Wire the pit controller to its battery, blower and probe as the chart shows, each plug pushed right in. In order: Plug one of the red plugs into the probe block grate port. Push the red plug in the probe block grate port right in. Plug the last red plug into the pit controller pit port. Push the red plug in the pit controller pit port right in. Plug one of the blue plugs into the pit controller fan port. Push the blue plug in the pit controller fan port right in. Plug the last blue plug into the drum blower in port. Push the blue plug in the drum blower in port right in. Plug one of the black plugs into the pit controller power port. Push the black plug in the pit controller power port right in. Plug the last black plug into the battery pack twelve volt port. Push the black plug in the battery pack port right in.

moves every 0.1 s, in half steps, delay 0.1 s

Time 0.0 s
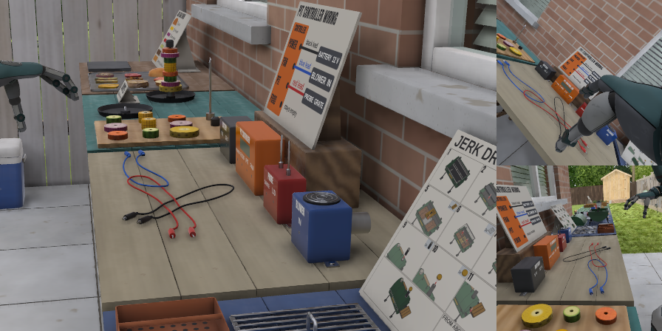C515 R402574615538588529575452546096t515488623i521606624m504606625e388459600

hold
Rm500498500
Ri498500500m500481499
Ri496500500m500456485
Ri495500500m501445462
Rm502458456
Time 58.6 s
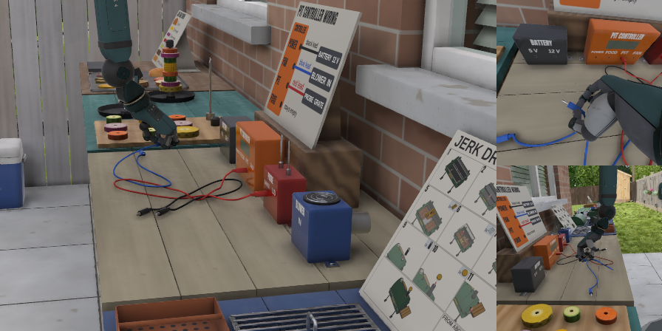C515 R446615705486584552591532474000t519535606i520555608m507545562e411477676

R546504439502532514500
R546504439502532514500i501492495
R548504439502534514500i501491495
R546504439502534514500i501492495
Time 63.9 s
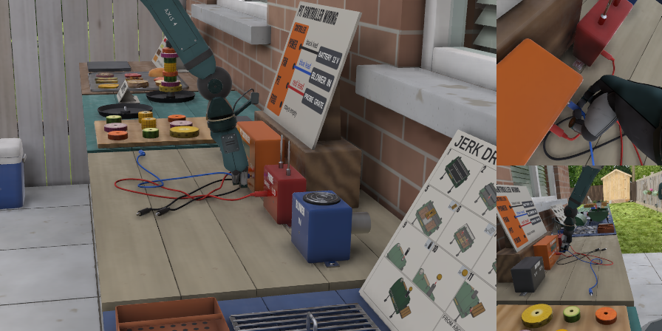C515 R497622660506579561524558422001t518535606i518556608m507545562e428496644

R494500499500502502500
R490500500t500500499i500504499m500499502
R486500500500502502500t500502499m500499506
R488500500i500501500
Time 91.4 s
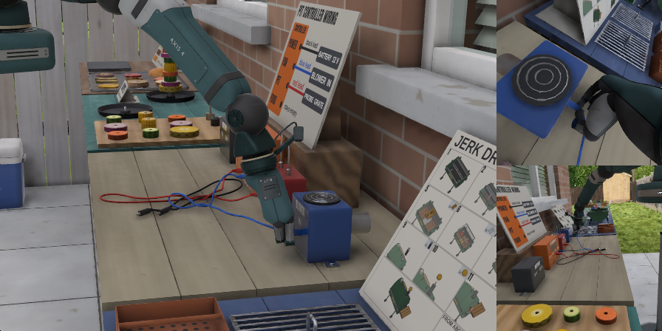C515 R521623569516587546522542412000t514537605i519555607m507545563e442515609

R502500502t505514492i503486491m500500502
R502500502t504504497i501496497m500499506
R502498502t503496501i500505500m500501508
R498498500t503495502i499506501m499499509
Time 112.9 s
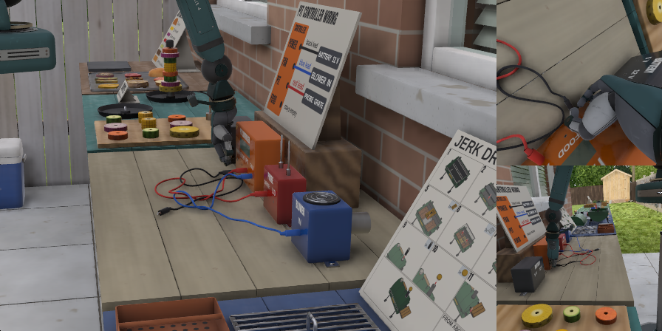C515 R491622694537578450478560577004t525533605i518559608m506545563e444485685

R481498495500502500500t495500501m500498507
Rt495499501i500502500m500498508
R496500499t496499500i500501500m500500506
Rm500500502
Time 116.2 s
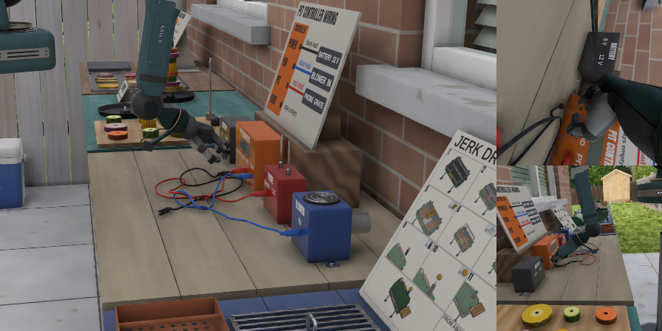C515 R487620694570565469540500592012t517528606i517567608m507543574e448495685

hold
hold
R508508499500502500500
R514518498500502502500
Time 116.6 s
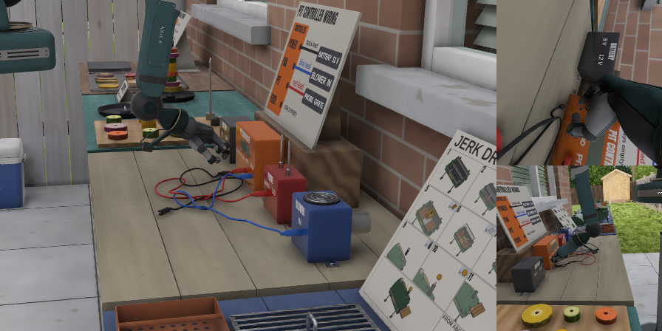C515 R487621694570565470540500592012t517528606i517567608m507543574e448495685

R518526497
R516530497500502502500
R510526498
R504522499500500500500
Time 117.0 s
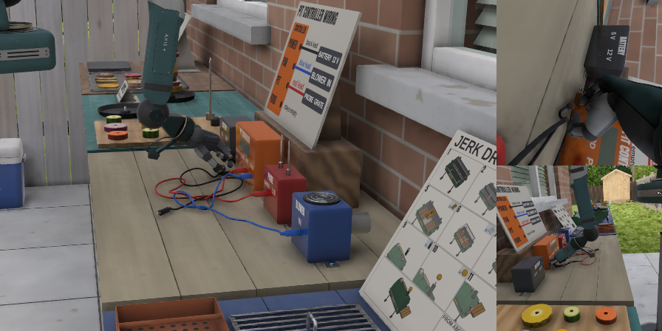C515 R490626693568566468542500591012t517528606i517567608m507543574e449500684

R500516500
R498510500
R500504500
hold
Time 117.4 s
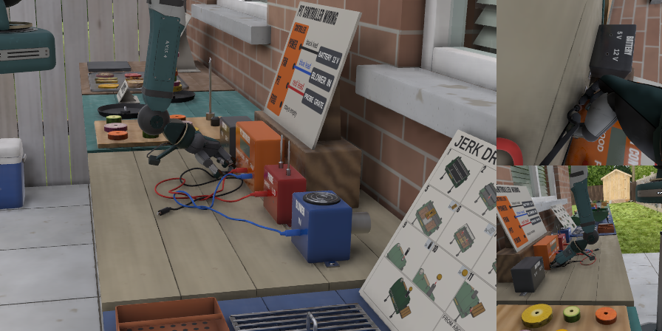C515 R490629693569565468542500591012t517528606i517566608m507543574e449504684

R500500500
hold
Rt500505500i500495500
hold
Ri501495500
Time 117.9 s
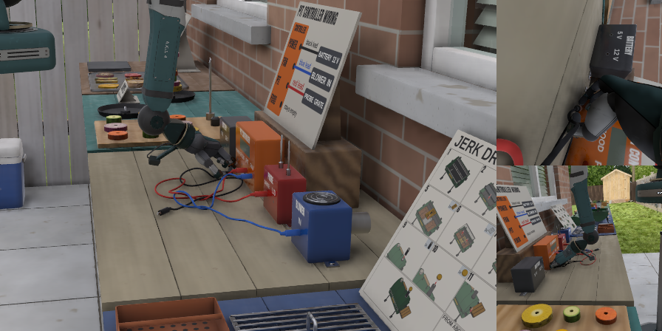C515 R490629693569566468542500591009t517530606i517564608m507543574e449504684

Rt500497500i501495500
Rt500498500i500498499m500500499
Rt500499499m500500497
Rt501503499i500499499
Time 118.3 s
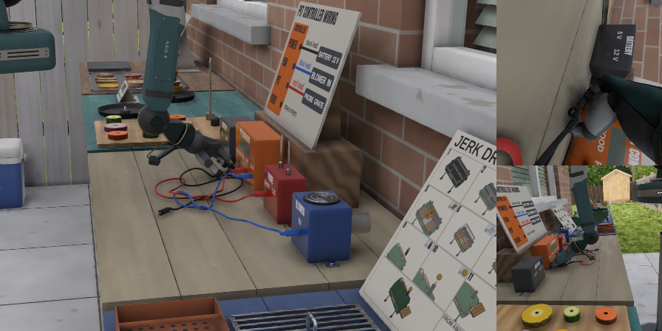C515 R490629693569566468542500591007t517530606i518560608m507543574e449504684

Rm500500497
Rm500500497
Ri500498500
Rt500501500
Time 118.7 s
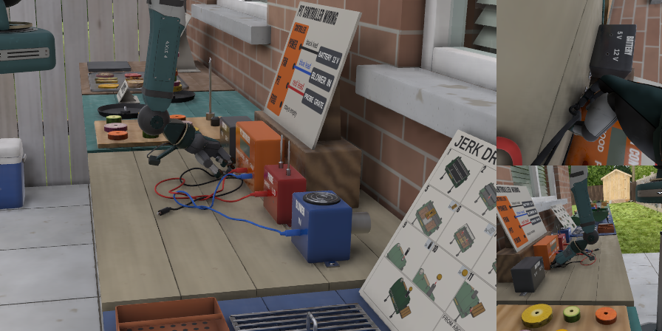C515 R490629693569566468542500591005t518532606i518560607m507544570e449504684

hold
Rt500501500i501498499
Rt500502500
hold
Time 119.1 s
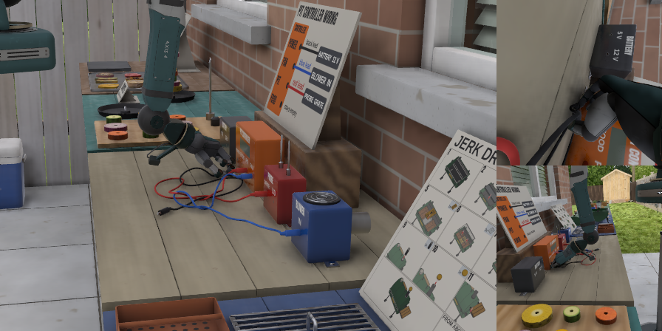C515 R490629693569566468542500591003t518533606i519558607m507543569e449504684

hold
R494500499503504508500i500498499
R487502496508508513500
R479502494513514518500
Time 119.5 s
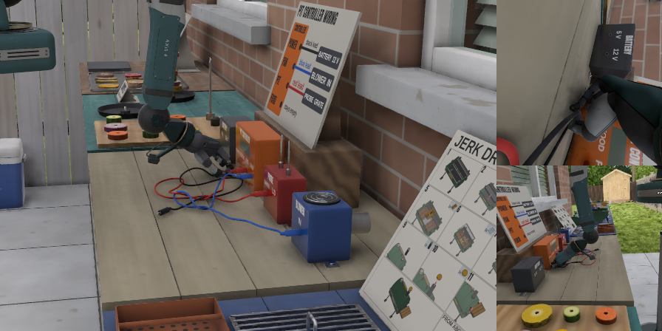C515 R489629693566568468544500590003t518533606i519558607m507543569e449503684

R474502490516516522500i500498500
R472500491516518522500
R470500491516520522500
R468502491518520519500t500502499
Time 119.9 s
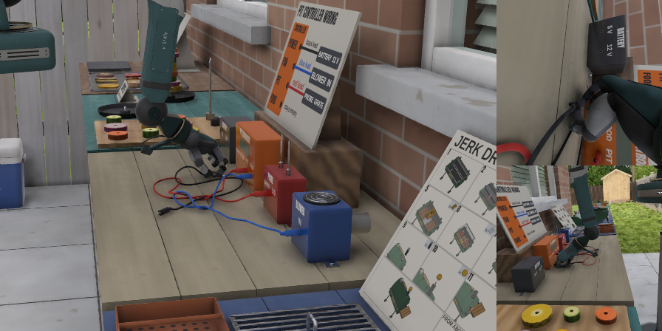C515 R483630691551581470555497584002t517534606i519557608m507543569e449499683

R468502491517518515500i500498499
R468502489515518514500
R470502489514518512500m500500499
R476502492512516510500
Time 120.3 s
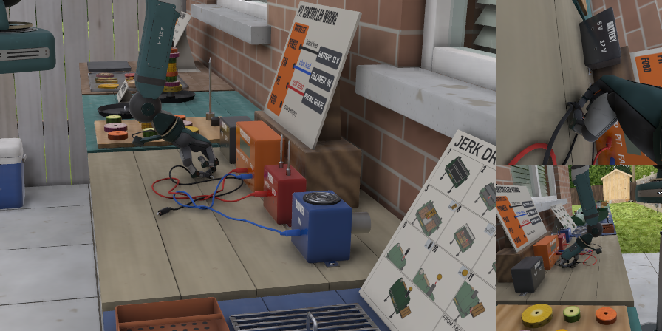C515 R476631690537589474566494575001t517534606i518558607m507543569e449496683

R483502495509512507500i501497499
R491502495505506503500m500501499
hold
Rt501502500i500497499
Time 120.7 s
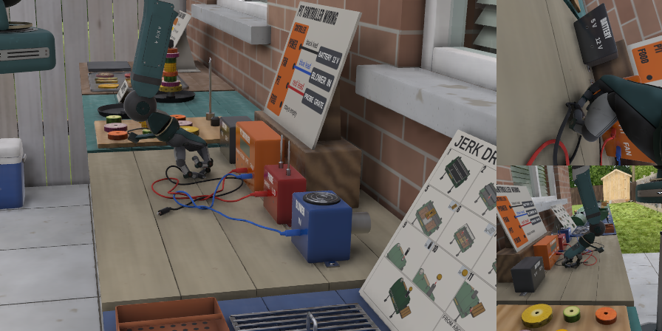C515 R472631689531592477572493569001t517535606i519557607m507544567e449495682

R500502500
hold
Rt501504499i501495498
Rt502510496i502490495
Rt502516491i503484490m500500499
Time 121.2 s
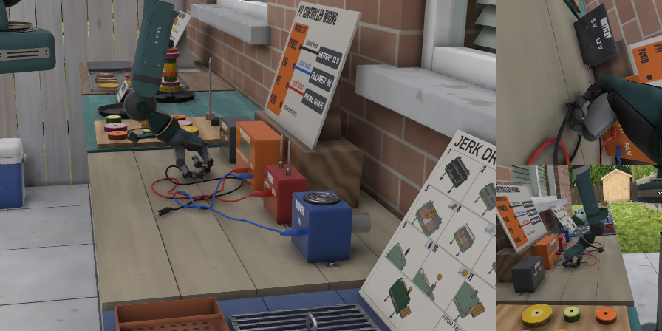C515 R472631689531592477572493569001t517535606i518557608m507544567e449495682

Rt503519489i504482488m500500498
Ri504481487m500500497
hold
Rm500501498
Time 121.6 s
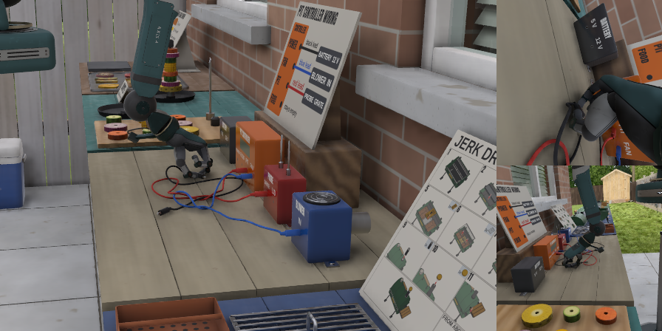C515 R472631689531592477572493569001t517535606i519557608m507544565e449495682

hold
R500496500
R502490500
R504482499494494501500t503518489i504483488m500500499
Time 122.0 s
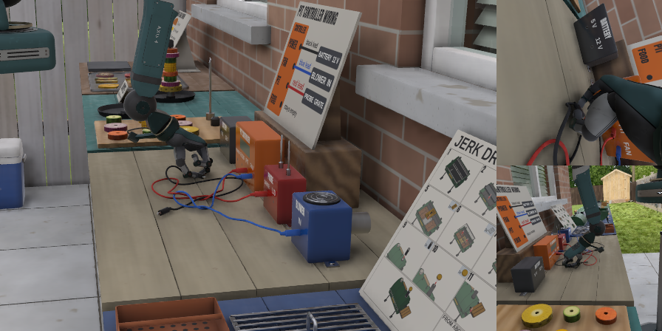C515 R472630689531592477572493569001t518535606i518557608m507545563e449495682

R502476502487488504500t502514492i503487492
R503478504481482507500t501510495i502490495m500500498
R503484504477478510500t500509495i502491495m500500499
R505486503477476510500
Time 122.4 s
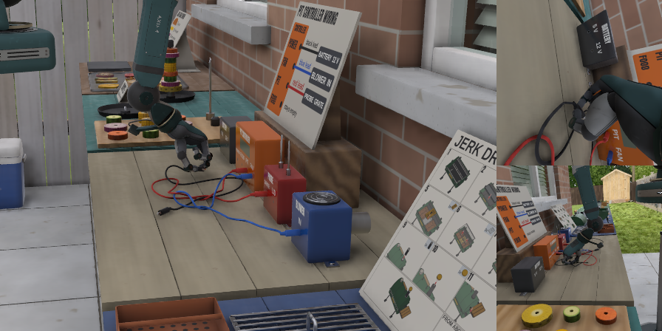C515 R473626689530591472566501575001t519535606i519556608m507545562e447488682

R505488505477476510500t500510495i502490494m500500501
R505488505478474512500t500509495i501491494
R503488504478474512500
R505488503480474512500t501510495i501490494
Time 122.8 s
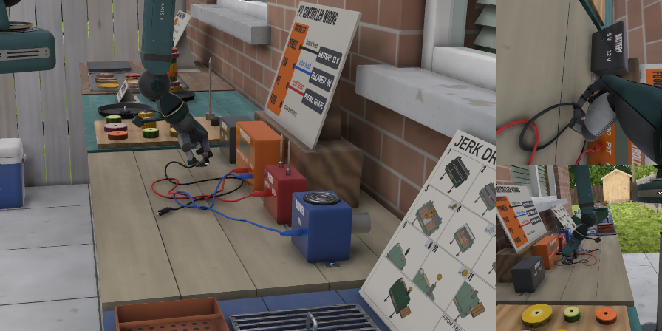C515 R473623689530587462550520584001t518535606i519556608m507545562e444482683

R503490504480474512500t501509496i502491495
R503490504480474512500
R505488503482472511500
R507490505482472513500
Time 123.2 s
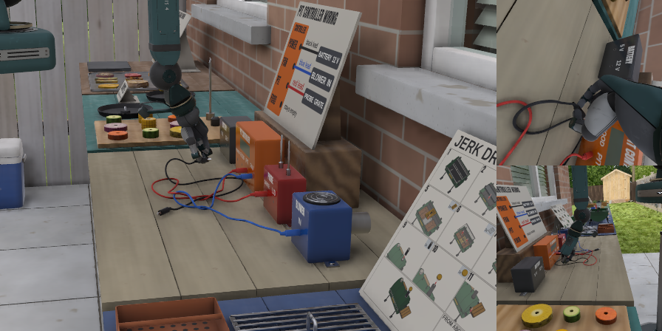C515 R474621690531584455530536588001t518535606i519556608m507545562e442478683

R507492505482472513500
R509492505484472513500
R513494504484472513500
R519500507484472515500
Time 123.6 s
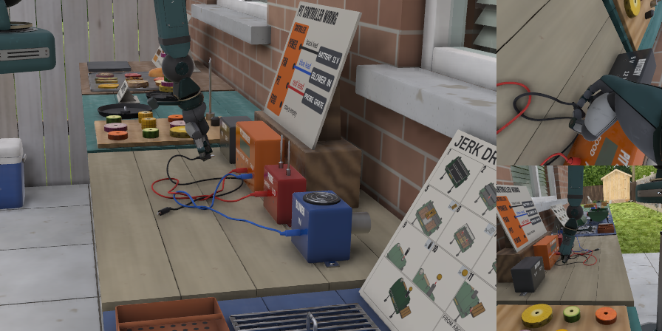C515 R476619690533580451508550586001t518535606i519556608m507545562e441475684

R526508508486472515500
R530512509488476512500t501511494i502489493
R530514509492480510500t501513493i502487492
R524512508493486507500t502515491i502486490
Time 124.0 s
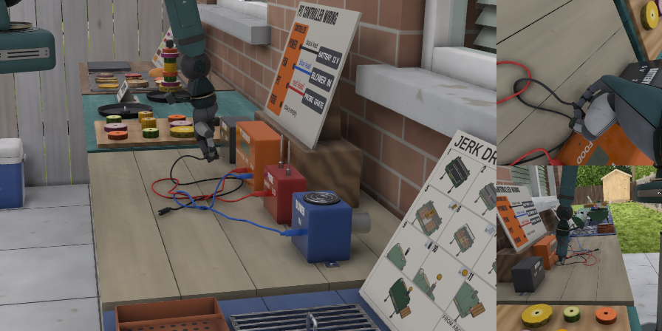C515 R481620692536579450485558580001t518535606i520556608m507545562e442478685

R517508505497490505500t502516490i501484488
Rt502513493i501487491
Rt501509496i501491495m500500499
R500500500500500500500t501508496
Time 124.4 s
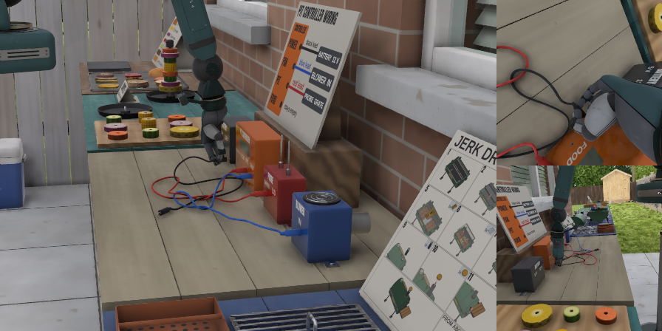C515 R485622693536579450476560577000t518535606i519556608m507545562e443482685

hold
Ri502491494m500500501
hold
hold
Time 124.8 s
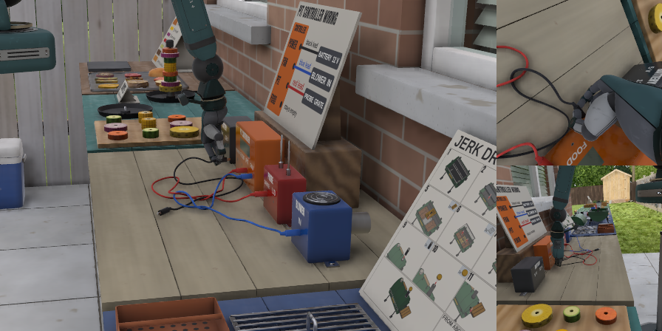C515 R485622693536579450476560577001t518535606i518556608m507545562e443482685

R507500503499500504500
R513498506497502507500
R515498505
R513500504498500502500
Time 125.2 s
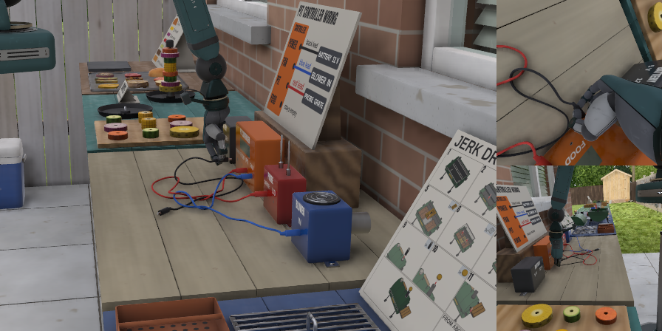C515 R486622694534579449475560576001t518535606i519556608m507545563e444483685

R511500502
R511500502500500500500
R509500503
R506500501
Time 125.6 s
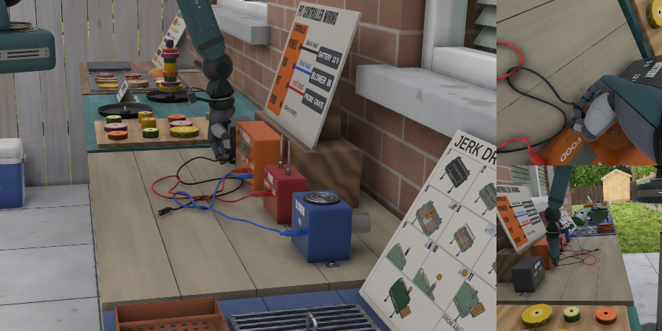C515 R489622694533579449475560576001t518535606i519556608m507545563e444484685

R504500501
R504500501
hold
hold
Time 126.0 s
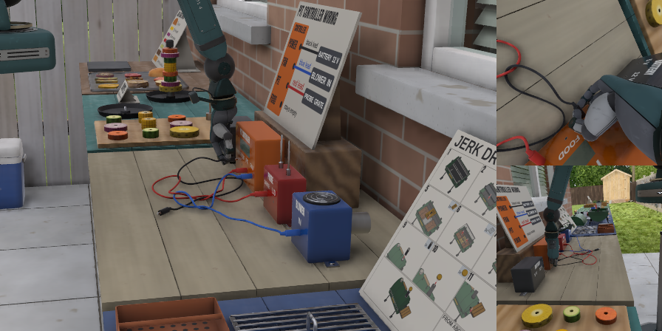C515 R490622695533579449475560576001t518535606i519556608m507545563e444485685

R506498501t501512494i503488493
R509498503t501514492i503486491
R511498502t501516491i503485489
R511498502t501517490i504483488
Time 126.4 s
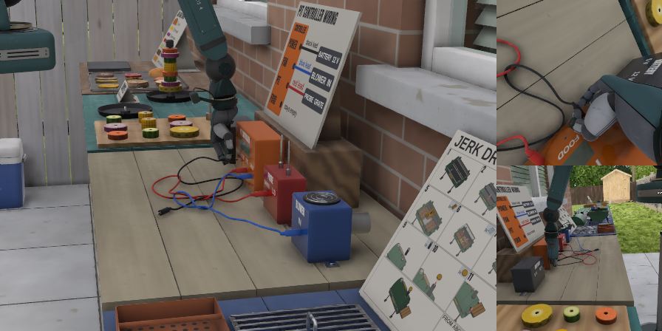C515 R490622695533579449475560576001t519535606i518556608m507545563e444485685

R511498502t501519488i504482486
hold
hold
R504498501500500500500t501515492i503485491
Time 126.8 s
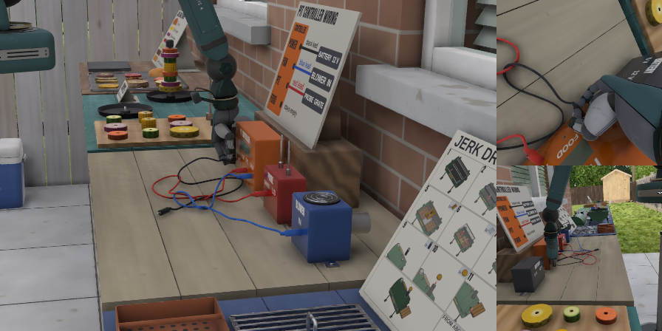C515 R491622695533579449475560576000t519536606i519556608m507545563e445486685

R500498500t500505497i501494497
R500500500t500499500i500501500
Rt500496501i500503500
R495500497t500497500i500503500
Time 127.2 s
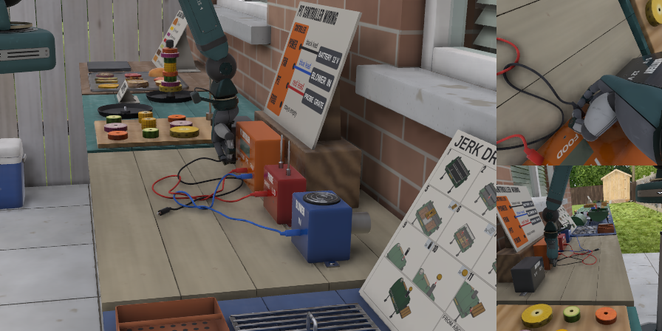C515 R491622695533579449474560576002t519535606i519557608m507545563e445485685

R489500494502502498500
R485500495t500500499
R485500495502502498500
R491500497
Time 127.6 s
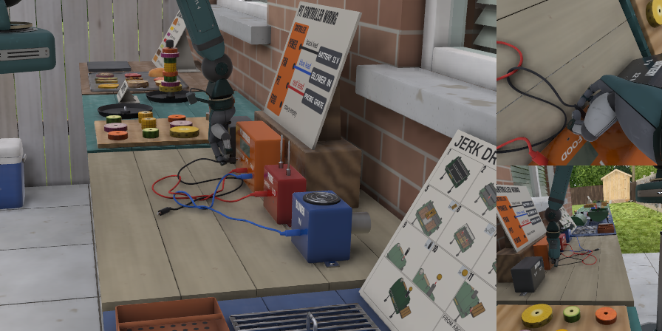C515 R488622694534579449476560576005t519532606i519560608m507545563e444484685

Ri500502499m500499505
Rt499500501i499502500m500498507
Rm500498507
Rt499505500i500495500m499499507
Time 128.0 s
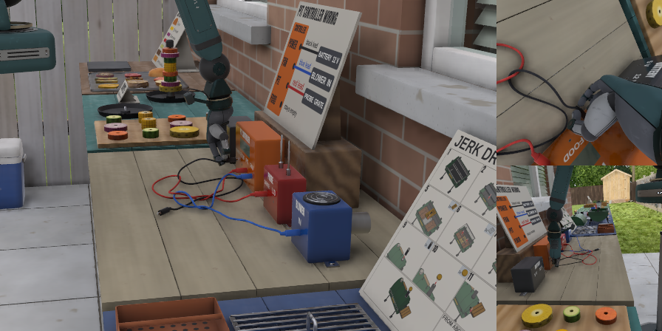C515 R488622694534579449477560577005t518533606i518561608m507544568e444483685

R500502498
R502504498500502498500i501495500
Rt500502500i501495500
R504500501t500497500i500499499
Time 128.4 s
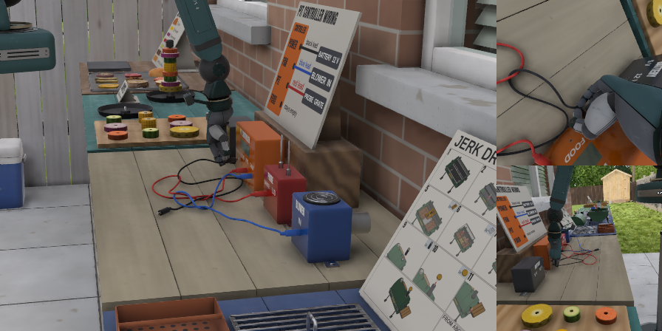C515 R488622693534579449478560577000t518537606i519557608m506543573e444484685

R504500501500500500500t500504497i501493496m500501499
R506500501t501512492i502487491m501500497
R509498503t502518488i504483488
R513498502t502518489i503483488m500500497
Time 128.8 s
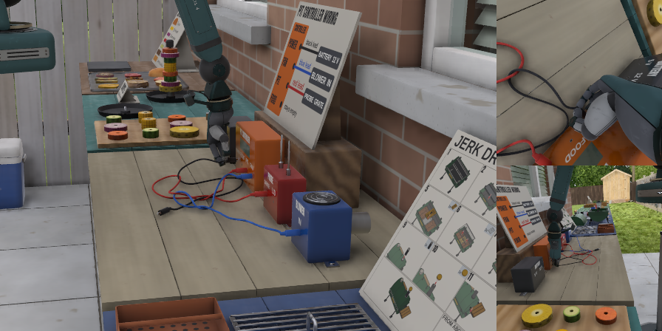C515 R488623693534579449478560577000t519538605i520554607m506543572e444484685

R515498503m500500497
R517496505m500500497
R519494507i503483488m500500497
R521494506t501517490m500500497
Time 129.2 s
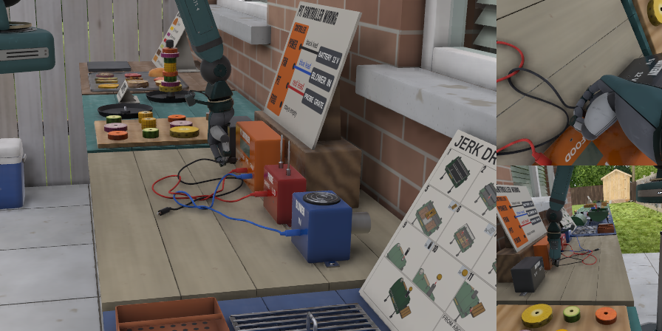C515 R488623693534579449477560577000t519538604i520554607m506543568e445485685

R521494506
R522494508i503482488m500500497
hold
hold
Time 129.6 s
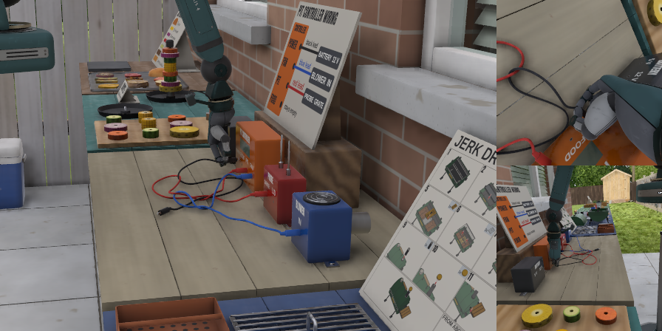C515 R489623693533579449477560577000t519539605i520553607m506543565e445485685

Rt502518489m500501499
R522492510
R522492512
R522492512
R518494509
